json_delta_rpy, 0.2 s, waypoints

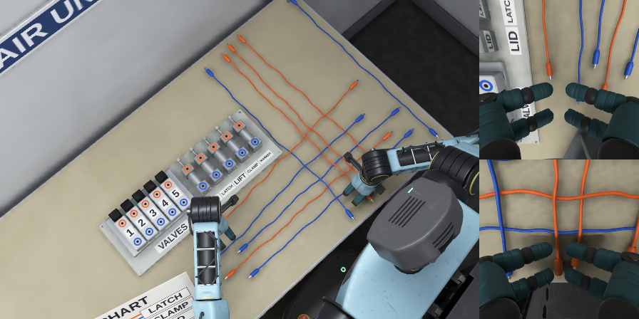R 232 -218 15, 2 0 -100, -14 -99 0, 12, tips 19 -14 109, 19 14 109, -19 14 109, -19 -14 109. L 468 151 93, 0 -1 -100, -99 15 0, 12, tips 19 14 109, 19 -14 109, -19 -14 109, -19 14 109. Base. Camera 133 336 1703, 24 -22 -94, -77 -64 -4

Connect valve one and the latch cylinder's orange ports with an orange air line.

{"right": {"position": {"x": -1.7, "y": 0.5, "z": -0.7}, "rotation": {"roll": -0.2, "pitch": 0.0, "yaw": 0.3}, "thumb": {"thumb_x": 0.0, "thumb_y": -0.1, "thumb_z": 0.1}, "index": {"index_x": 0.0, "index_y": 0.0, "index_z": 0.1}, "middle": {"middle_x": 0.0, "middle_y": 0.0, "middle_z": 0.1}, "ring": {"ring_x": 0.0, "ring_y": 0.0, "ring_z": 0.1}}, "left": {"position": {"x": -0.2, "y": 0.1, "z": 0.2}, "rotation": {"roll": 0.0, "pitch": -0.1, "yaw": 0.0}, "thumb": {"thumb_x": 0.0, "thumb_y": 0.5, "thumb_z": 0.4}, "index": {"index_x": 0.0, "index_y": 0.0, "index_z": 0.1}, "middle": {"middle_x": 0.0, "middle_y": 0.0, "middle_z": 0.1}, "ring": {"ring_x": 0.0, "ring_y": 0.0, "ring_z": 0.1}}, "base": {"forward": -0.1, "left": 0.0, "turn_left": 0.0}}
